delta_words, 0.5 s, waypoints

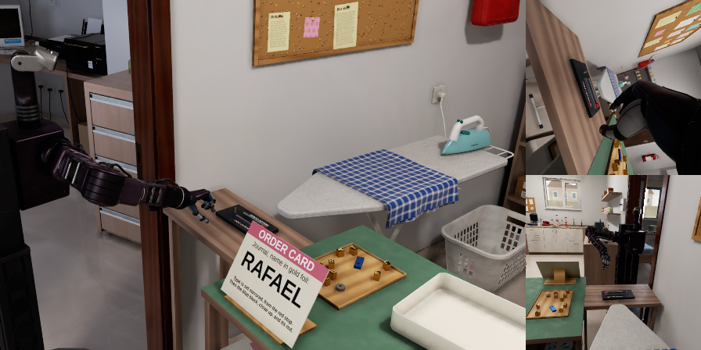R -135 828 1583, 57 82 11, 36 -36 86, 19, tips 13 17 104, 13 61 106, 5 36 63, -9 34 56, -18 33 50. Base. Camera 1805, 1 40 92, 100 -3 0

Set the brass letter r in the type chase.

R right 1 down 1 near 1 tipaway 0 open 1t500500500i500500500m499500500r500501500l500499500 B534373648
